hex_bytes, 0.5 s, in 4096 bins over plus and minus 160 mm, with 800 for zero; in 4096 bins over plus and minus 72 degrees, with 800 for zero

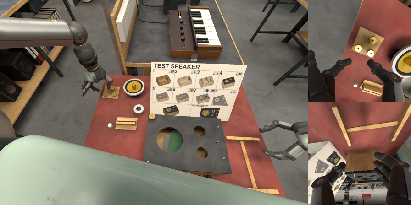R 430 511 147, -57 82 7, -12 0 -99, 70, tips 0 -45 145, 23 44 147, 0 43 147, -23 43 147. L -279 579 455, -1 100 0, 96 1 29, 39, tips 0 29 145, 23 -102 129, 0 -28 146, -23 -102 129. Base. Camera 1475, 0 85 53, 100 0 0

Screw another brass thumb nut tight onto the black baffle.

8008008008008008007008008008008008008008008008008008008008A27989FA800802638B0A800800800800800800800800800800800800800800800
